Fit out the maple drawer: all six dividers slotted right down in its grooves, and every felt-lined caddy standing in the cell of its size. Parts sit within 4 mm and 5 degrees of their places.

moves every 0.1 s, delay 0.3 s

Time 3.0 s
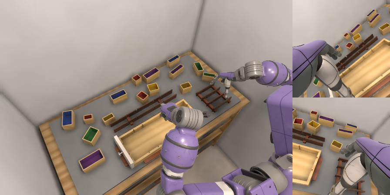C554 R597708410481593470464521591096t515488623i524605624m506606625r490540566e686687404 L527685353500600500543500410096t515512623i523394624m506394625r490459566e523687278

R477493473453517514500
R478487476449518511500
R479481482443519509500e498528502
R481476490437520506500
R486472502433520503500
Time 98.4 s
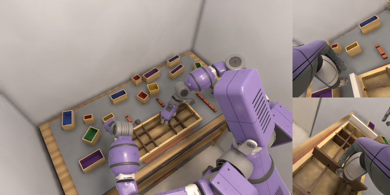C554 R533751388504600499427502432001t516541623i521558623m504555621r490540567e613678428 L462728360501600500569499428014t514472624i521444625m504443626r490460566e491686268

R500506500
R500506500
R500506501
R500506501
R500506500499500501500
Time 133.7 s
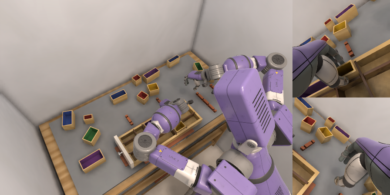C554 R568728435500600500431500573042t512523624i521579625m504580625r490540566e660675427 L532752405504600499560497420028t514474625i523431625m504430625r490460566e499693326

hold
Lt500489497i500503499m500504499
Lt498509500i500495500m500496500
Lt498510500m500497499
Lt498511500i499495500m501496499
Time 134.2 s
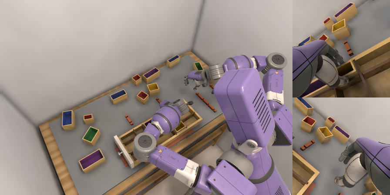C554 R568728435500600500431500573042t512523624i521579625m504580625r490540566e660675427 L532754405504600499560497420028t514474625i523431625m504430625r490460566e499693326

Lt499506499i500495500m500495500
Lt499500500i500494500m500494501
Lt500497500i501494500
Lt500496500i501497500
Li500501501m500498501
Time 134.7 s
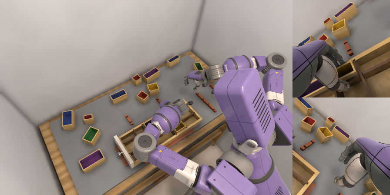C554 R568728435500600500431500573042t512523624i521579625m504580625r490540566e660675427 L532754405504600499560497420046t512485625i523424625m504424624r490460566e499693326

Li500503500m499497501
hold
Lm499497501
hold
L500499500t503505499i500498500m502500500
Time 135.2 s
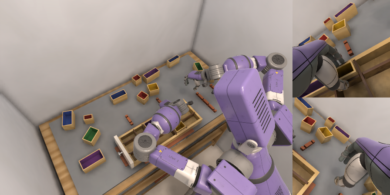C554 R568728435500600500431500573042t512523624i521579625m504580625r490540566e660675427 L532754405504600499560497420044t512481625i523423625m503421625r490460566e499693326

L500492500t503510500i500492500m502494500
L499484502t502515500i500487500m504488500
L490477509500498501500t501512500m502490500
L479475518500495501500i500494500e503485505
L465482531500491501500e508488513
L454490541500488501500e512495519
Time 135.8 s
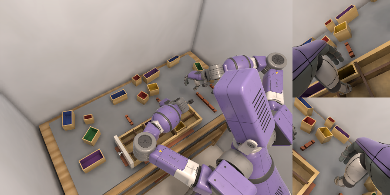C554 R568728435500600500431500573042t512523624i521579625m504580625r490540566e660675427 L531748407504600499560497420069t515495625i523411625m507410625r490460566e499691326

L447497546500486502500e517501525
L446501547500486502500e523506531
L452504542501488502500e526508533
L458507536501490502500
L470510525501492502500
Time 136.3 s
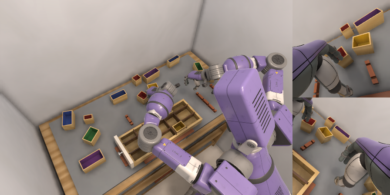C554 R568728435500600500431500573042t512523624i521579625m504580625r490540566e660675427 L508743426502600499575498434073t515497624i523409625m507409625r490460566e506688337

L481511516501495502500
hold
L497503502
hold
hold
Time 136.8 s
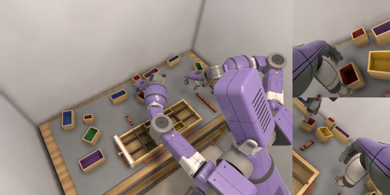C554 R568728435500600500431500573042t512523624i521579625m504580625r490540566e660675427 L495747438500600500582499443073t515497624i523409625m507409625r490460566e517693348

L500504501
L500509501500499500500
L500514500
L499517500
L499517500
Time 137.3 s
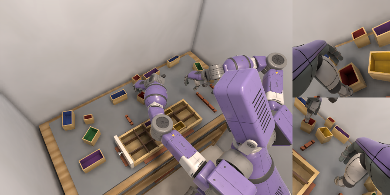C554 R568728435500600500431500573042t512523624i521579625m504580625r490540566e660675427 L495748438500600500583500444073t515497624i523409625m507409625r490460566e517694349

L500514500
L501507500
hold
hold
hold
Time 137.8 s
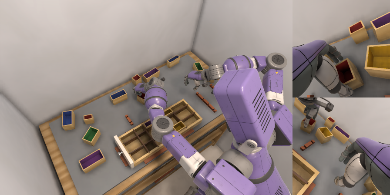C554 R568728435500600500431500573042t512523624i521579625m504580625r490540566e660675427 L494756438500600500583500444073t515497624i523409625m507409625r490460566e518698349

Lt502484500i498508500m497507500
Lt501486501i499505501m497503502
Lt501485500i501508500m497508499
Lt501486500i502508500m499508499
L499500500t500485499i502508500m499508499
Lt499485499i502508500m499508499
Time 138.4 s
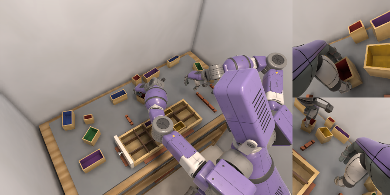C554 R568728435500600500431500573042t512523624i521579625m504580625r490540566e660675427 L495755438500600500583500444057t516486625i523414626m504413626r490460566e518698349

Lt497485499
hold
hold
L500492500t500484499
L500482499
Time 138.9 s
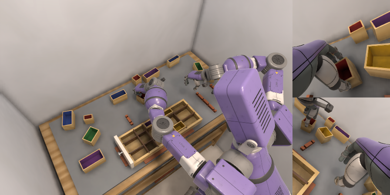C554 R568728435500600500431500573042t512523624i521579625m504580625r490540566e660675427 L494755438500600500583500444055t514486626i526416626m502415626r490460566e518698349

L500467495e491478494
L501460487500502500500
L501462470500504500500
L503469453499506499500
L503480440499507499500
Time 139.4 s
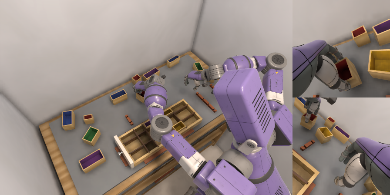C554 R568728435500600500431500573042t512523624i521579625m504580625r490540566e660675427 L495744436500600500583500443055t514486626i526416626m502415626r490460566e514691346

L504490434499508499500
L504496431499509499500e468494432
L505498430499509498500e475494430
L505499429499509498500
L505500431499509498500
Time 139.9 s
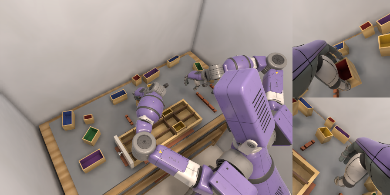C554 R568728435500600500431500573042t512523624i521579625m504580625r490540566e660675427 L496735407500600500575500433055t514486626i526416626m502415626r490460566e495684317

L504501436499508498500
L504503442499507499500
L503507456499506499500
L502510472499504499500
L501509486
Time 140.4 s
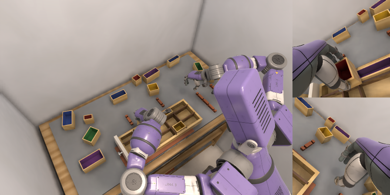C554 R568728435500600500431500573042t512523624i521579625m504580625r490540566e660675427 L498735374502600500564499423055t514486626i526416626m502415626r490460566e489686282

hold
hold
hold
hold
L499503501499501498500
L499505501499501497500
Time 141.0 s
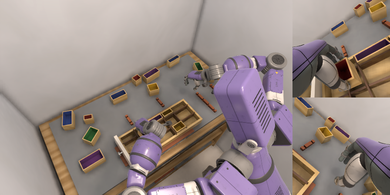C554 R568728435500600500431500573042t512523624i521579625m504580625r490540566e660675427 L499738366502600499562498421055t514486626i526416626m502415626r490460566e490688274

L499506500500500497500
L499506500500500497500
L499506500500500497500e500500499
L499506501499500497500e500497501
L499506501499500497500
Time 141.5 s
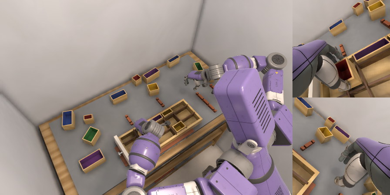C554 R568728435500600500431500573042t512523624i521579625m504580625r490540566e660675427 L498740366507600498561495421055t514486626i526416626m502415626r490460566e490689274

L499505501
L500508499
L499505500
L498504500
L498503501
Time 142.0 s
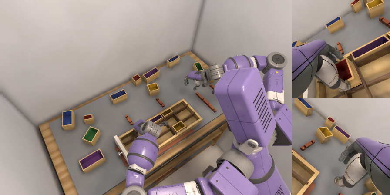C554 R568728435500600500431500573042t512523624i521579625m504580625r490540566e660674427 L498743366510599497560491421055t514486626i526416626m502415626r490460566e490689274

L499504500500500501500
L501505500501500503500
L503505500501500504500
L504505500500500504500
L503506500
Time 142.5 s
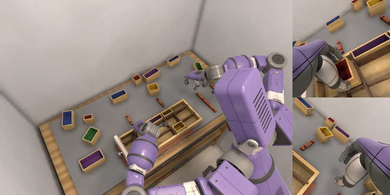C554 R568728435500600500431500573042t512523624i521579625m504580625r490540566e660674427 L498745366509600498561493421055t514486626i526416626m502415626r490460566e490690274

L501506499500500501500
L501506499
L501506500
L501506500500500501500
L500506500
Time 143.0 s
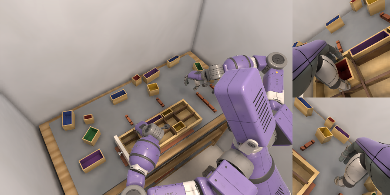C554 R568728435500600500431500573042t512523624i521579625m504580625r490540566e660674427 L499748366505600498561495421055t514486626i526416626m502415626r490460566e490691275

L500506500
L500506500
L500506500
L500506500
L501506500
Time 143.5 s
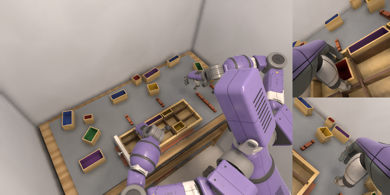C554 R568728435500600500431500573042t512523624i521579625m504580625r490540566e660674427 L499751366504600498561496421055t514486626i526416626m502415626r490460566e490692275

L501505500500500501500
hold
hold
hold
Lt497511499i501493500m500492501
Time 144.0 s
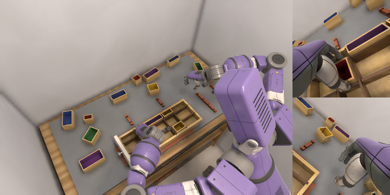C554 R568728435500600500431500573042t512523624i521579625m504580625r490540566e660674427 L499754366503600498561497421055t514486626i526416626m502415626r490460566e490694276

Lt497512498
Lt498512498i500492499m500492500
Lt500501499i498494499m500494499
Lt501492500i497497500m501497499
Lt502488500i496499500m501499499
Lt501490500i497501500m501501500
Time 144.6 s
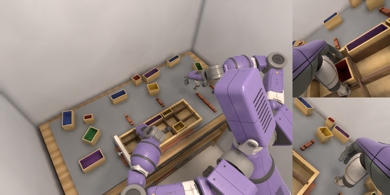C554 R568728435500600500431500573042t512523624i521579625m504580625r490540566e660674427 L499754366503600498561497421075t511497625i526408625m502406626r490460566e490694276

Li498501500m501501500
hold
Lt501497499
hold
hold
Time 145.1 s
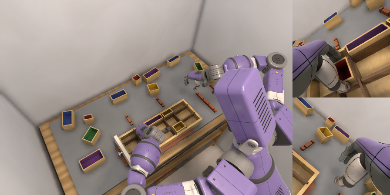C554 R568728435500600500431500573042t512523624i521579625m504580625r490540566e660674427 L499754366503600498561496421064t513485625i522407625m504405625r490460566e490694276

Lt501497500
L499499500t502513500i502503500m502505500
L499492500t503517500i502502500m502504500
L497483500t502514500
L487475501501498500500t500504500
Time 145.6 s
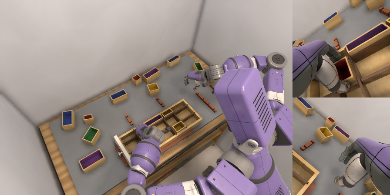C554 R568728435500600500431500573042t512523624i521579625m504580625r490540566e660674427 L499754366503600498561496421065t514487624i522408625m505406625r490460566e490694276

L472473501501494500500t499499500
L452478502500490500500e500489497
L436485502500486501500t500498500e500491502
L429491502500485501500t500499500
L427493503500484501500
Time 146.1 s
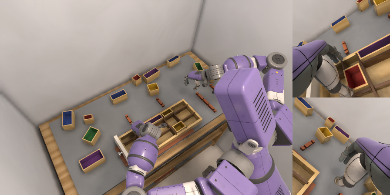C554 R568728435500600500431500573042t512523624i521579625m504580625r490540566e660675427 L488743367503600499567497426075t515499624i523409625m506409625r490460566e490689274

L428498503500485501500
L427495503501485502500
L427497502500485502500e498498528
L430500503500485502500
L437507503500486502500
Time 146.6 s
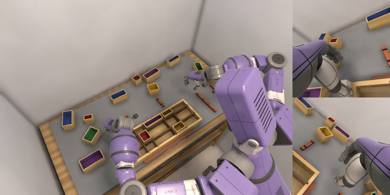C554 R568728435500600500431500573042t512523624i521579625m504580625r490540566e660674427 L451739368503600500584498446074t515498624i523409625m506409625r490460566e489688281

L447514503500488502500
L466522501500492502500
L483521501
L495514501
L499506500
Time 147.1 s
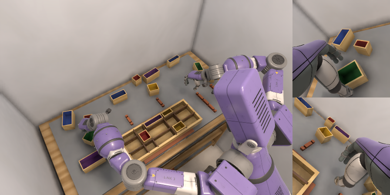C554 R568728435500600500431500573042t512523624i521579625m504580625r490540566e660675427 L422743370502600500594498465074t515498624i523409625m506409625r490460566e490691300

hold
hold
L500504500
L500508500499499501500
L500513500
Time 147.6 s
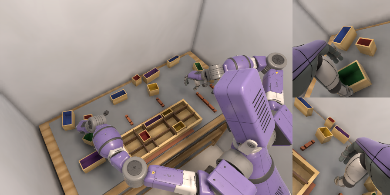C554 R568728435500600500431500573042t512523624i521579625m504580625r490540566e660675427 L421747370501600501594500466074t515498624i523409625m506409625r490460566e490693301

L501517500
L501517500
L500513500
L500508500
hold
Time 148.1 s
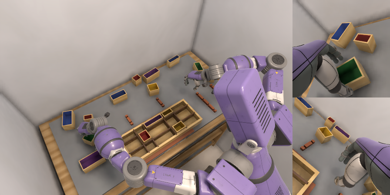C554 R568728435500600500431500573042t512523624i521579625m504580625r490540566e660675427 L421753369500600500594500467074t515498624i523409625m506409625r490460566e490696302

hold
hold
Lt502486501i498508501m498507500
Lt501486501i499505501m497503502
Lt501486501i501508500m498508499
Lt500485500i502508500m499508499
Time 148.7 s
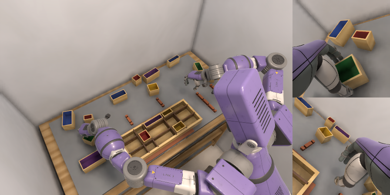C554 R568728435500600500431500573042t512523624i521579625m504580625r490540566e660675427 L421756370500600500594500467069t515495625i523411626m505411625r490460566e490697302

Lt500485499i502508500
Lt498485499i502508500m499508499
hold
Lt497485499
Lt498485499
Lt499484499
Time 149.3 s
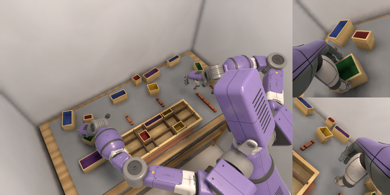C554 R568728435500600500431500573042t512523624i521579625m504580625r490540566e660675427 L421755370500600500594500467055t515486626i526416626m503415626r490460566e490697302

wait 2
L500493500
L500484500e499489498
L502471499
L508462498500502500500
L521457496500506500500
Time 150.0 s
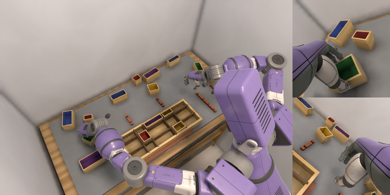C554 R568728435500600500431500573042t512523624i521579625m504580625r490540566e660675427 L421754370500600500594500467055t514486626i526417626m502415626r490460566e490695301

L534459492500509499500
L546467489500512499500
L553476488500514499500e502488456
L557482487500515498500
L558485487500516498500
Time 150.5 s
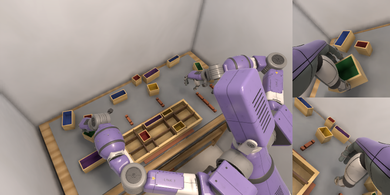C554 R568728435500600500431500573042t512523624i521579625m504580625r490540566e660675427 L431735367500600500591500459055t514486626i526417626m502415626r490460566e489687287

L557486487500516498500
L557489487499515498500
L557496488499515498500
L556505488499515498500e508501478
L544519490500512498500e506504482
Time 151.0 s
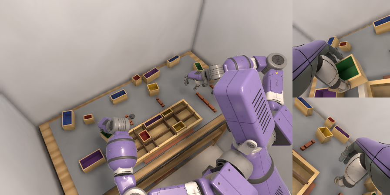C554 R568728435500600500431500573042t512523624i521579625m504580625r490540566e660675427 L460726360500600500577500436055t514486626i526417626m502415626r490460566e491685269

L529530494500508498500
L516532497
L506523499500502499500
L502513500
hold
